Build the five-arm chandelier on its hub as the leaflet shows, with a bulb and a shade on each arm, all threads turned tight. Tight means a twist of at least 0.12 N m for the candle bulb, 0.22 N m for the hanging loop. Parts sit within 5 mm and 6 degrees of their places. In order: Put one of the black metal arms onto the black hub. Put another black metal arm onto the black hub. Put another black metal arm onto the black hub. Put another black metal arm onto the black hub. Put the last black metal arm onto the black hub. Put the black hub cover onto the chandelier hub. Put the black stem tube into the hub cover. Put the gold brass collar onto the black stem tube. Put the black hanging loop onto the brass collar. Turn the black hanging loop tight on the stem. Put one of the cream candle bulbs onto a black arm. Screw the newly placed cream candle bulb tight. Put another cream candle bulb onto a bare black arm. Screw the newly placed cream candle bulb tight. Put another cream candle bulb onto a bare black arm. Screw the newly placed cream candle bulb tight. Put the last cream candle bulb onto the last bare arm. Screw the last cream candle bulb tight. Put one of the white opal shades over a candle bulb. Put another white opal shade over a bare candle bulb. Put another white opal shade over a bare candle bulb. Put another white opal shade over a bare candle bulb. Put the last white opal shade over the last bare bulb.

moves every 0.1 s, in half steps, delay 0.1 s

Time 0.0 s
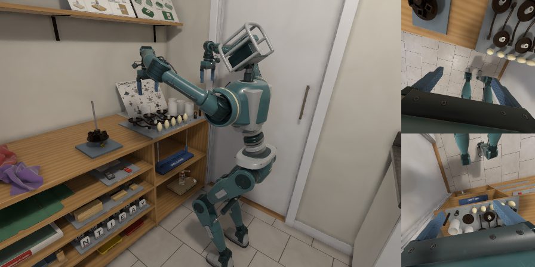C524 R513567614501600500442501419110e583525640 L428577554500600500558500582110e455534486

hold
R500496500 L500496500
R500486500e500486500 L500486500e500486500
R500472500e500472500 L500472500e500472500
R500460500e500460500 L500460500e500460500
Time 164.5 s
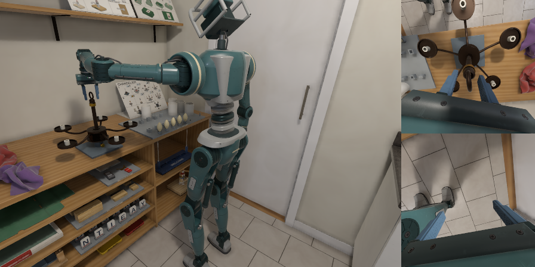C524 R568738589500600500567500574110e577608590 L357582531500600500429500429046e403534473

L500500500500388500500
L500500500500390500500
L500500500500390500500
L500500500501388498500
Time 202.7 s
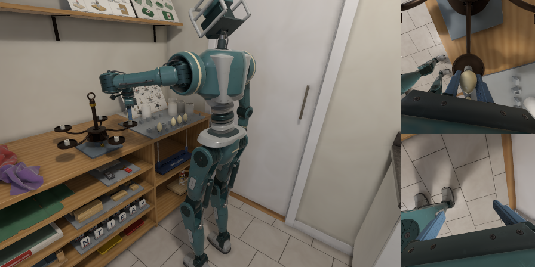C524 R568738589500600500567500574110e576608590 L397618558501600500482500598033e404549485

L496502498502612501500
L496504498502612501500
L496504498502612501500
L496504498503612499500
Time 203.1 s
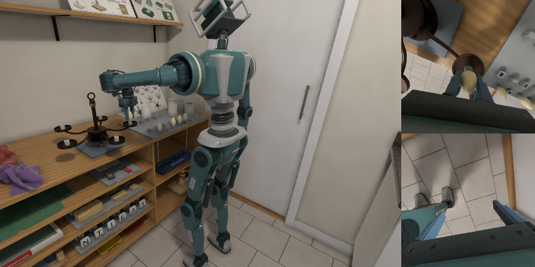C524 R568738589500600500567500574110e576608590 L396618558500600499559501581033e404548486

L498504499503598499510
L498504499501522498500
L498502499501438498500e499496502
L502498501501396498500
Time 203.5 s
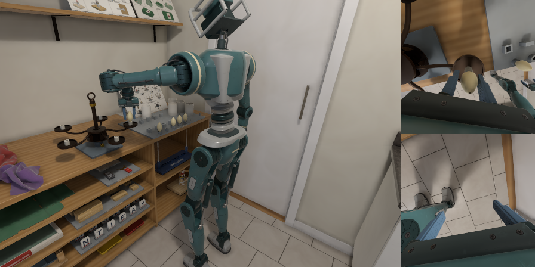C524 R568738589500600500567500574110e576608590 L396619558500600500585500553043e404548485

L502498501500388500500
L500502500500388500500
L500500500500388500500
L500500500500388500500
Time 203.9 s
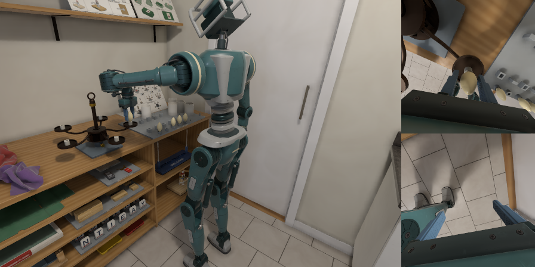C524 R568738589500600500567500574110e576608590 L396618558500600500520500598043e404549485

L500500500498388499500
L500500500499388497500
L500500500500388500500
L500500500500388500500
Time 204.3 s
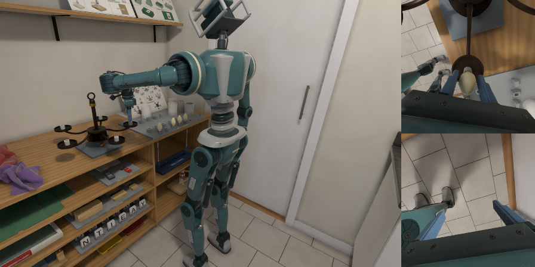C524 R568738589500600500567500574110e576608590 L396618558500600500442500581043e404550485

L502500501500402500486
L500500500500474500500
L500502500500554500500
L498500499502594501500
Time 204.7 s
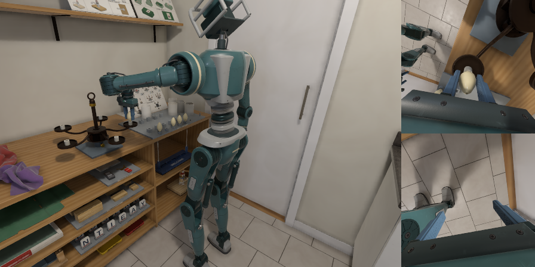C524 R568738589500600500567500574110e576608590 L396618558500600500415500552034e404551485

L498500499502604501500
L498500499502602501495e497488501
L500502500502604501500
L497502501502602501500
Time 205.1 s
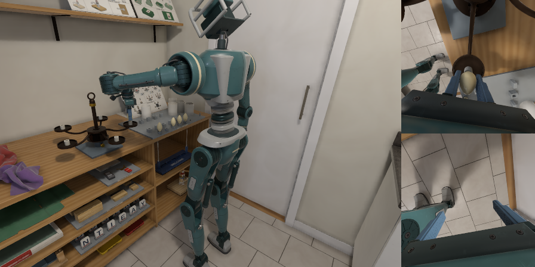C524 R568738589500600500567500574110e576608590 L396618558500600500473500596034e404549485

L497502501502604501500
L497500501502604501500
L498502499502604501500
L497502501503604499500
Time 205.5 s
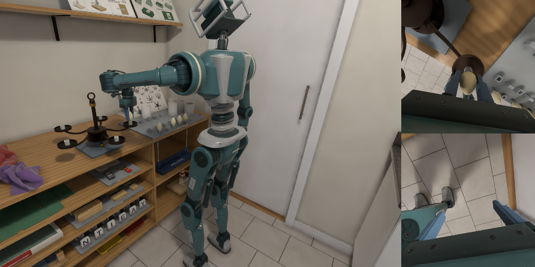C524 R568738589500600500567500574110e576608590 L396618558500600499546501589034e404549486

L499500502503602499500
L498500499502582501500
L498502499499558502500
L497502496499536502500
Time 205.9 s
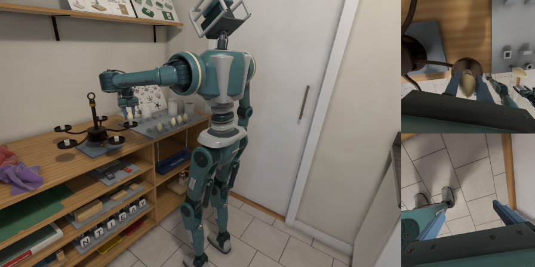C524 R568738589500600500567500574110e576608590 L396618558500600501589499545034e404548485

L497504496500522500500
L496504494500512500500
L496504494
L496504494497502501500
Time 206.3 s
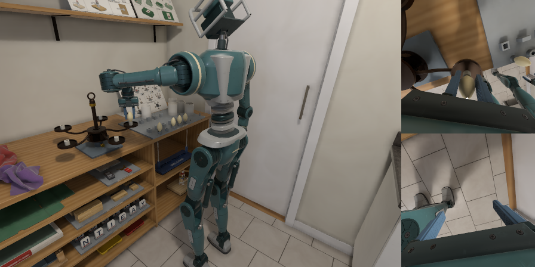C524 R568738589500600500567500574110e576608590 L397618559501600501595499533033e404548485

hold
hold
L498500499500500500500
hold
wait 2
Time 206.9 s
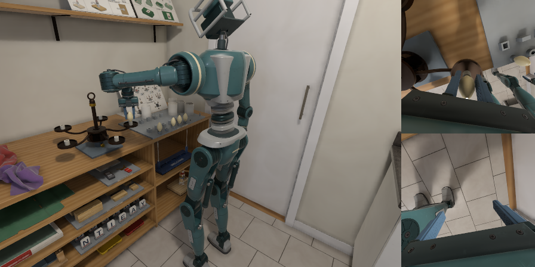C524 R568738589500600500567500574110e576608590 L397618559501600501594499533033e404548486

L500500500500500500500
hold
hold
hold
L501500498500500500514
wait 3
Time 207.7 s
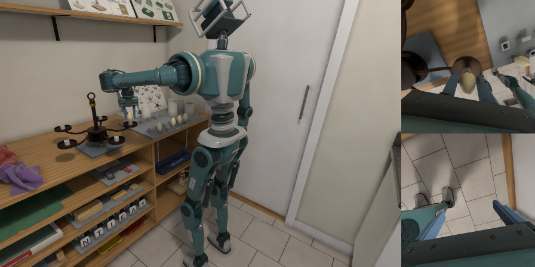C524 R568738589500600500567500574110e576608590 L397618559501600501594499533047e404548485

hold
hold
L499488497497504501500
L496472494
L497444496499502502500
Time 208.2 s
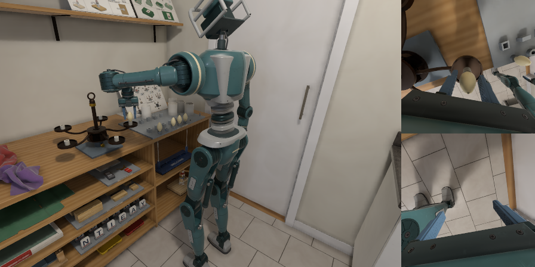C524 R568738589500600500567500574110e576608590 L397616558500600500595500531047e404547485

L500422500
L505426503500496500500
L508446506498486499500
L518474513498466499500
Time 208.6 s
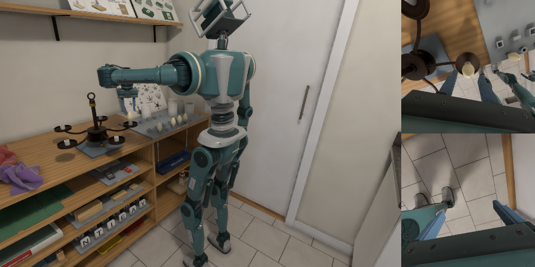C524 R568738589500600500567500574110e576608590 L397602558500600500594500534047e403541484

L533498523500444500500
L547518532500422500500
L552528534500408500500
L556534536498404499500
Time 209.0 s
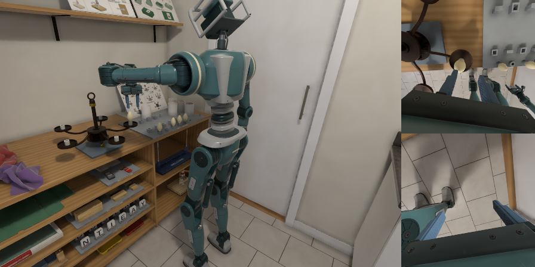C524 R568738589500600500567500574110e576608590 L404602564500600500570500572047e404543490

L558536537500402500500
L559536538499400502500
L557536539499400502500
L557536539500400500500
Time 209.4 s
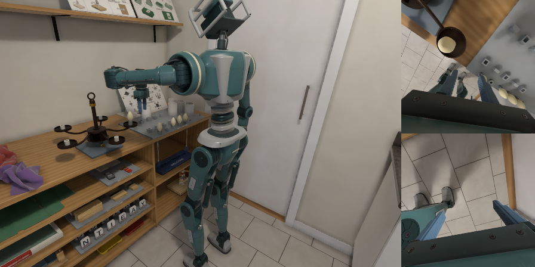C524 R568738589500600500567500574110e576608590 L417610572499600499505501600047e406548500

L556536536500402500500e517520546
L558540537500400500500e521524548
L556546536501402503500e525534545
L549558533502414501500
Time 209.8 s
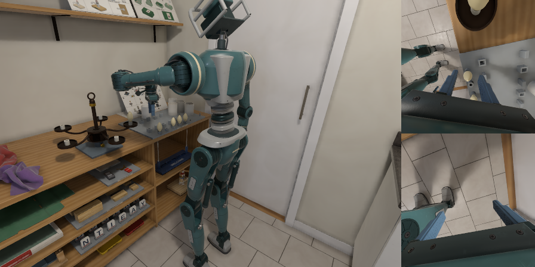C524 R568738589500600500567500574110e577608590 L429618580500600499437501578047e411554510

L539564526502430501500
L523556516500456500500
L510538507500482500500
L502520501
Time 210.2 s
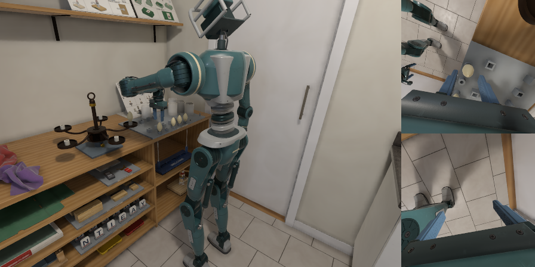C524 R568738589500600500567500574110e577608590 L435630584499600499411500545047e415561515

L500510500
hold
hold
hold
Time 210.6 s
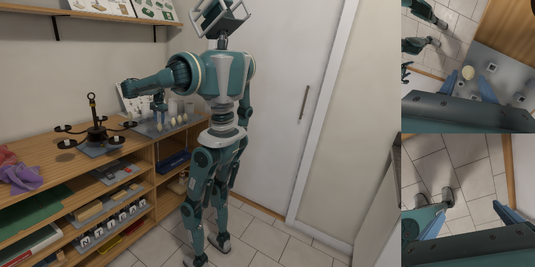C524 R568738589500600500567500574110e577608590 L435632584499600499411500545047e415562515

hold
hold
L501498498
hold
L498500499
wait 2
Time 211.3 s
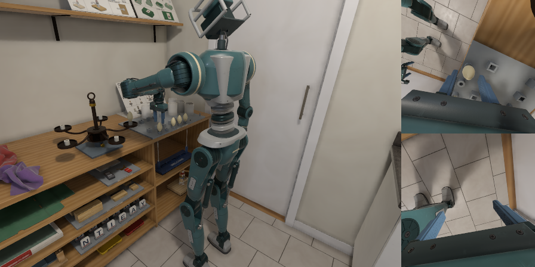C524 R568738589500600500567500574110e577608590 L435632584499600499411500545047e415562515

L500512504500498500500
L501524507503498499500
L503542508503498499500
L499554506
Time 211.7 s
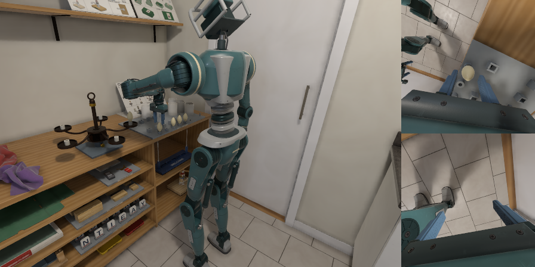C524 R568738589500600500567500574110e577608590 L435635585500600500410500544047e417564515

L501552503
L500534500
L498516499
hold
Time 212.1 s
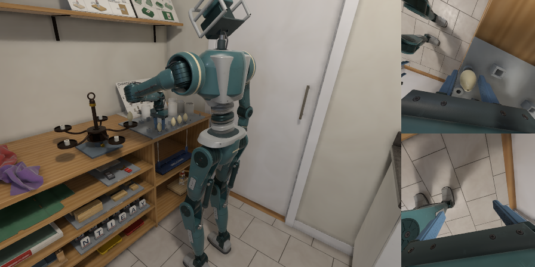C524 R568738589500600500567500574110e577608590 L435645586500600500410500543047e419568516

L500500500
L500500500500500500478
L500500500
hold
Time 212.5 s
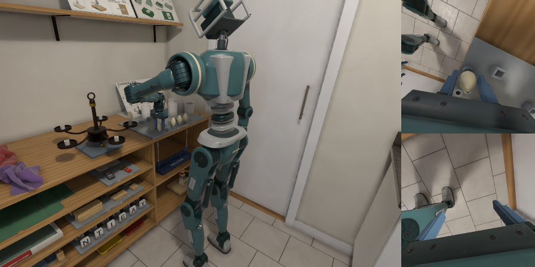C524 R568738589500600500567500574110e577608590 L435645586500600500410500543037e419568516

hold
hold
hold
L500486500
L500468500
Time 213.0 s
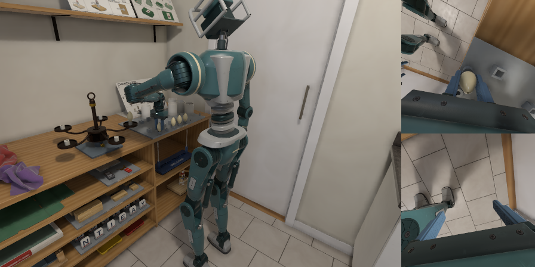C524 R568738589500600500567500574110e577608590 L435645586500600500410500543033e419568516

L500448500500498500500
L497436496498494499500
L488440483498472499500
L475454464500446500500
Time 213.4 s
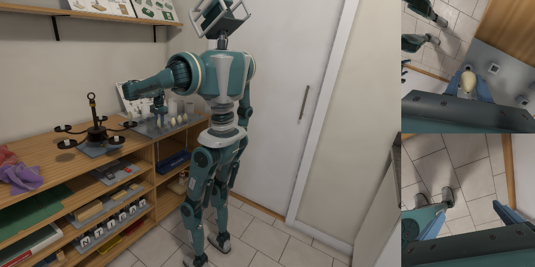C524 R568738589500600500567500574110e577608590 L435633585500600500408500540033e415562514

L460466436500422500500
L445470416498408499500
L438474403498402499500
L435478400498402499500
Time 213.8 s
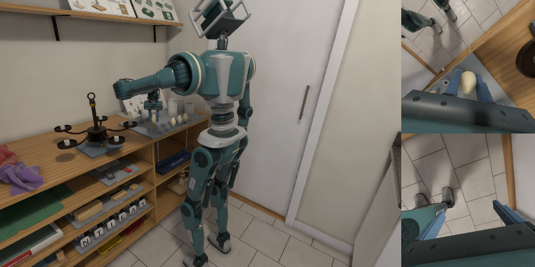C524 R568738589500600500567500574110e577608590 L426626571500600500402500482033e408560496

L435478400498402499500
L434478399498402499500
L435478400498402499500
L435480400498402499500
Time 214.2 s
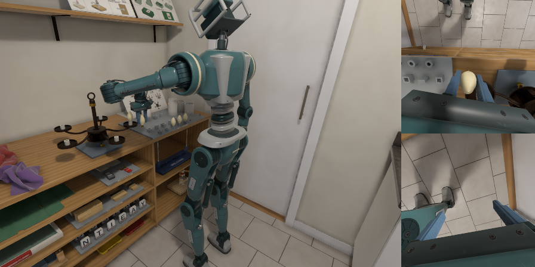C524 R568738589500600500567500574110e577608590 L412621549500600500438500422033e406557472

L434480399498402499500
L434478399498402499500
L435478400498402499500
L435478401499402502500
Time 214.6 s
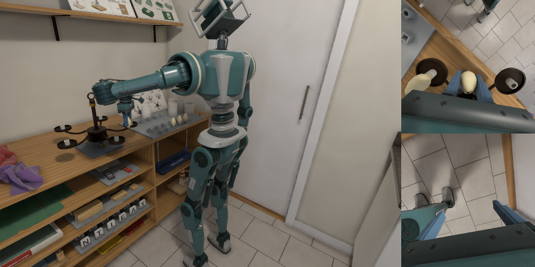C524 R568738589500600500567500574110e577608590 L398616527501600500506500400033e410551452

L430478406498402499500
L423478411498402499500
L415478419498402499500e517474466
L410480429498402499500e510480480
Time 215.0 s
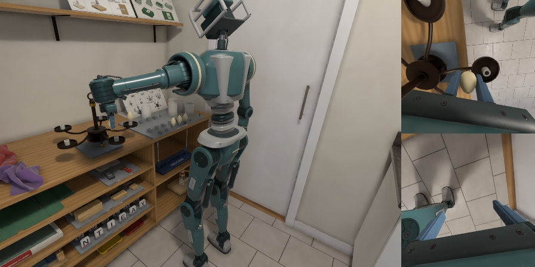C524 R568738589500600500567500574110e576608590 L383611508501600500571500429033e415545441

L403478439500402500500
L396480445497404501500
L391480449497404501500
L392482452497402501500
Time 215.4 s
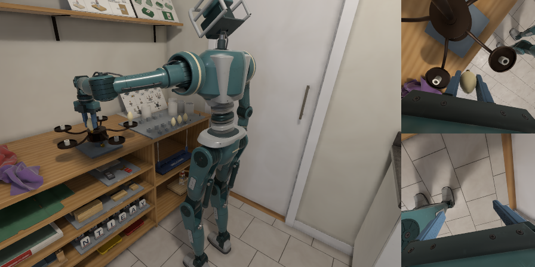C524 R568738589500600500567500574110e576608590 L362607494501600500600499494033e413545443

L405490458499408502500
L420502463499416502500
L447520476499438502500
L474534490499462502500
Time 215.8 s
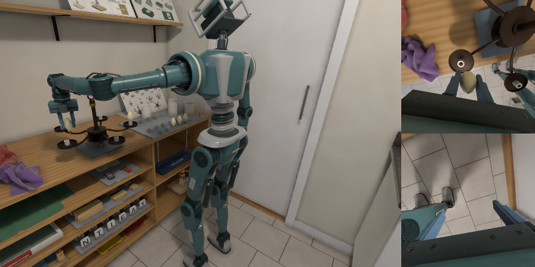C524 R568738589500600500567500574110e576608590 L343606485501600500583499556033e409547453

L492538498499482502500
L499532502
L499522502
hold
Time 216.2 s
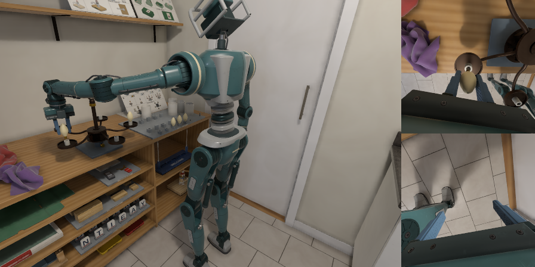C524 R568738589500600500567500574110e576608590 L341613485500600500576500565033e409549454

L501502503
L502500501
hold
hold
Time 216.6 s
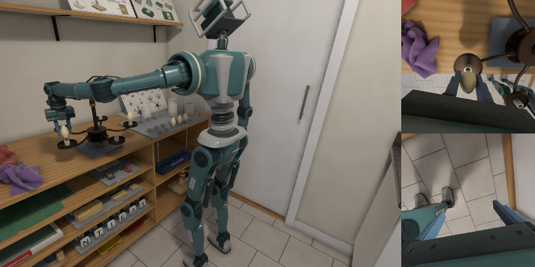C524 R568738589500600500567500574110e576608590 L341613485500600500576500565033e409550454

L499500502
L499502502500492500500
L500504504500484500500
L501508503500486500500
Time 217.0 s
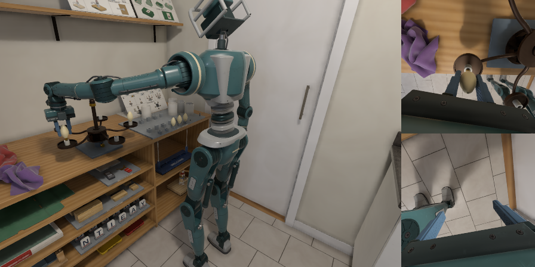C524 R568738589500600500567500574110e576608590 L341614485500600500572500569033e409550455

L499510502
L500510500
L500512500
L500512500
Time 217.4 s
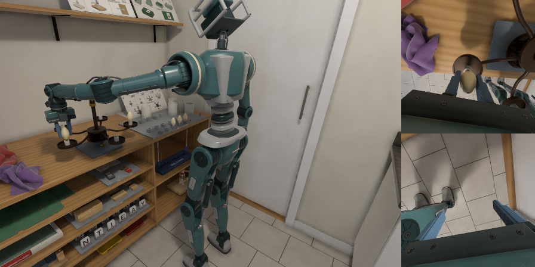C524 R568738589500600500567500574110e576608590 L341616485500600500570500571033e409551455

L500512500
hold
L500500500
L499498502
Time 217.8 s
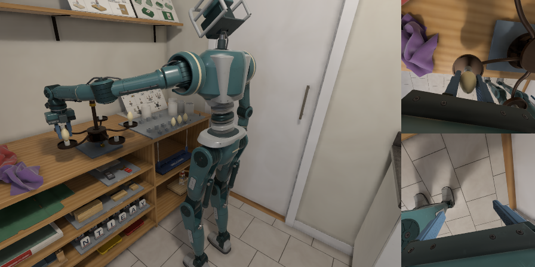C524 R568738589500600500567500574110e576608590 L341617485500600501570499571033e409551455

hold
hold
hold
hold
L502502501500544500500
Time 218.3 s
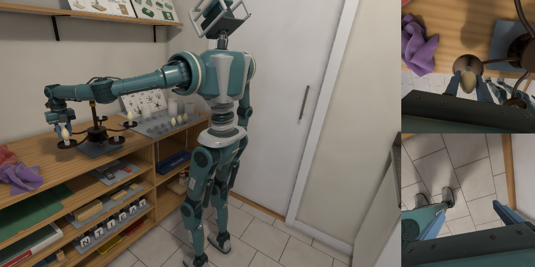C524 R568738589500600500567500574110e576608590 L341617485500600500570500571033e409551455

L502502501500590500500
L502502501499612502500
L499500502499612502500
L499500502500612500500
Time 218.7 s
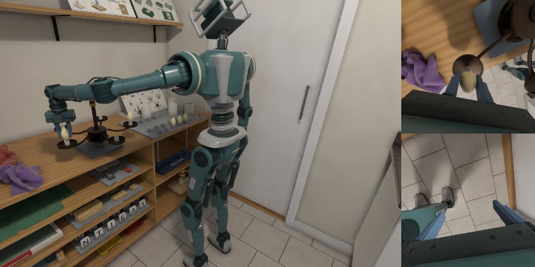C524 R568738589500600500567500574110e576608590 L341617485500600500600500506033e409551455

L499500502500612500500
L502500501502612501500
L502502501502610501500
L500502500502612501500
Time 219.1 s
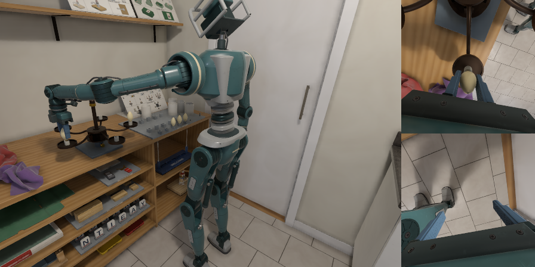C524 R568738589500600500567500574110e576608590 L341617485500600500573500432033e409551456

L499500502501612503500
L499500502501612503500
L502502501502612501500
L502502501500612500500
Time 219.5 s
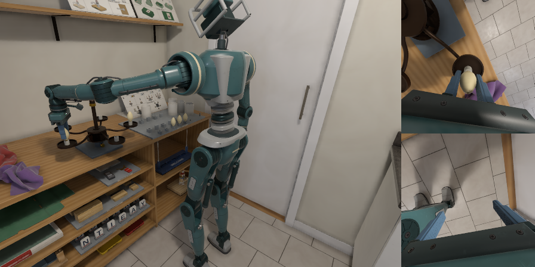C524 R568738589500600500567500574110e576608590 L341617485500600500500500400033e409551455

L501502503500612500500
L499502502500612500500
L501502503500614500500
L501502503501612503500
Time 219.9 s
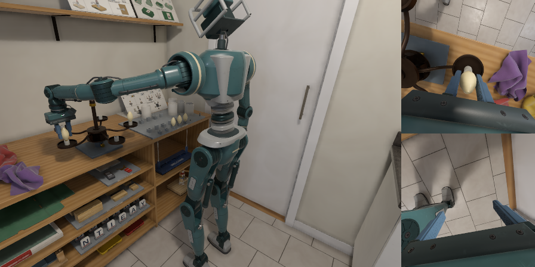C524 R568738589500600500567500574110e576608590 L341617485500600500427500431033e409551456

L501502503501612503500
L501502503500612500500
L501502503500612500500
L501504503500614500500
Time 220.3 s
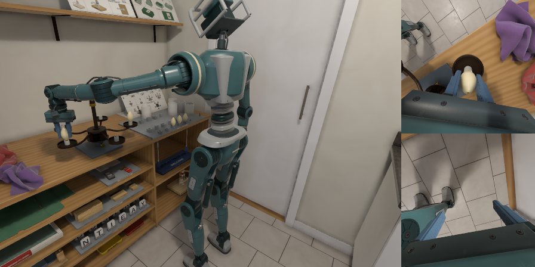C524 R568738589500600500567500574110e576608590 L341617485500600500400500506033e409551455

L501504503499614502500
L500502504499612502500
L500502504500612500500
L501502503500612500500
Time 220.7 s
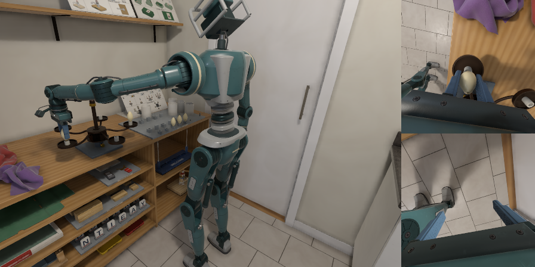C524 R568738589500600500567500574110e576608590 L341617485500600500436500577033e409551456

L503502504500612500500
L503502504500612500500
L501504503500598500510
L501504503500520500500
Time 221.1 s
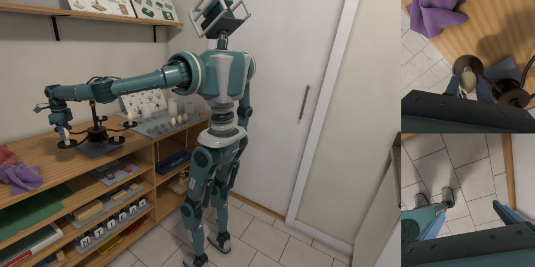C524 R568738589500600500567500574110e576608590 L341617485500600500509500600035e409550455

L501502503498438499500e499494502
L501498498498396499500
L499498497500390500500
L499502497500388500500
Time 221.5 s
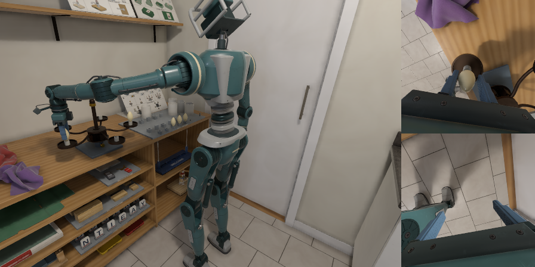C524 R568738589500600500567500574110e576608590 L341617485500600500451500587043e409550455

L498500499499388497500
L500500500499388497500
L502500501500388500500
L500500500500386500500
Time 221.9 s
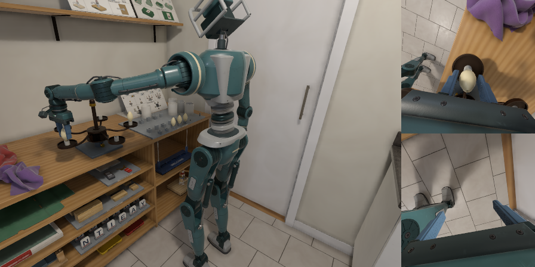C524 R568738589500600500567500574110e576608590 L341617485500600500403500524043e409550456

L500500500500386500500
L500500500498388499500
L500500500498390499500
L500500500500388500500
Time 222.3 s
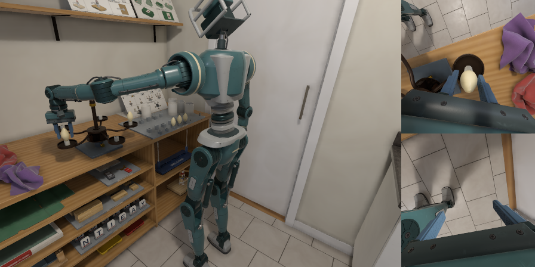C524 R568738589500600500567500574110e576608590 L341617485500600500417500445043e409551456

L500500500500388500500
L500500500499388497500
L500500500499386497500
L500500500500388500500
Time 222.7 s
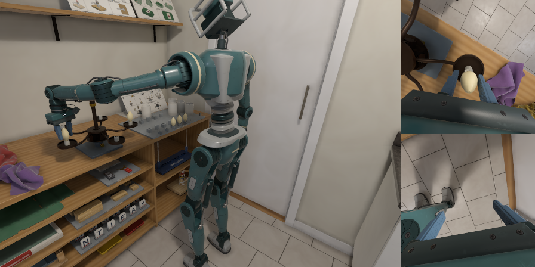C524 R568738589500600500567500574110e576608590 L341617485501600500483500401043e409551456

L500500500500388500500
L500500500498388499500
L500500500498388499500
L500500500498388499500
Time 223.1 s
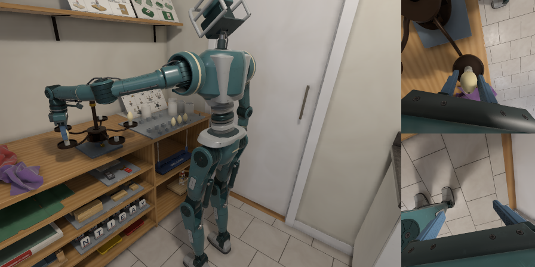C524 R568738589500600500567500574110e576608590 L341617485500600500561500421043e409551456

L500500500500388500500e498494499
L500502500501388498500
L500500500501388498500
L500500500498388499500
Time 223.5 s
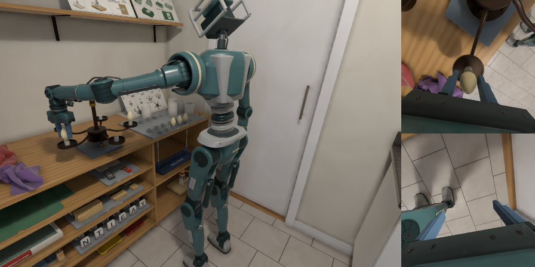C524 R568738589500600500567500574110e576608590 L341617485500600500600500491043e409551456

L500500500498388499500
L502500501500386500500
L500500500501394498500
L500500500501434498500
